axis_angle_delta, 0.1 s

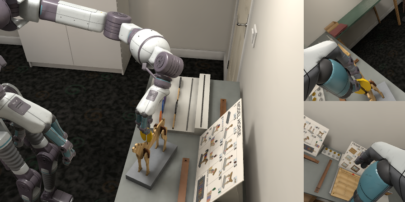R 600 -478 533, 1 0 -100, 100 0 1, 119, tips 21 -14 152, 30 130 154, 6 130 155. L 726 -73 252, -3 -8 -100, 19 98 -8, 0, tips 22 -47 153, 34 -67 155, 8 -68 154. Base. Camera 1032 -919 1152, -24 72 -65, 95 30 -2

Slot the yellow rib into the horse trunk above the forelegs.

right position: 0.0 0.0 0.0; thumb: 0.0 0.0 0.0; index: 0.0 0.0 0.0; middle: 0.0 0.0 0.0
left position: 0.0 0.0 -0.7; rotation: 0.77 -0.48 0.43 0.1; thumb: 0.4 -2.8 -1.2; index: -0.4 1.6 -0.7; middle: -0.1 1.3 -0.7
base: 0.0 0.0 0.0
